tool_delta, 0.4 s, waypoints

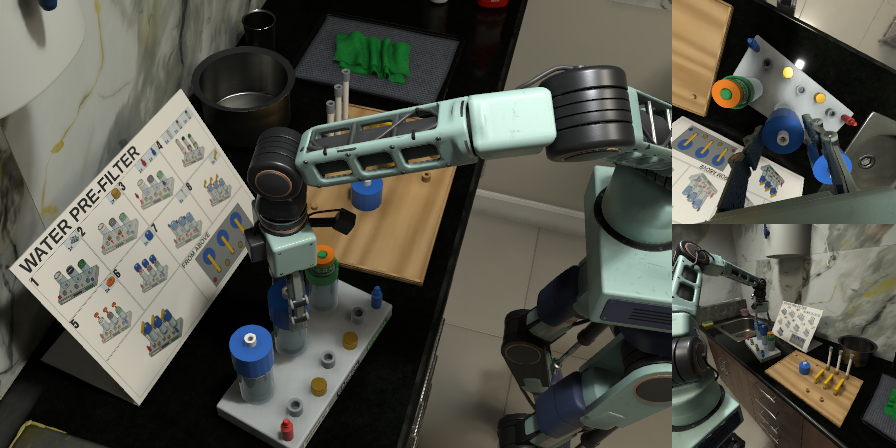R -67 926 659, 0 100 0, 36 0 -93, 64. Base. Camera 1082, 0 75 66, 100 0 0

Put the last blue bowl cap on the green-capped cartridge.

R500501494500500500506 B500500500
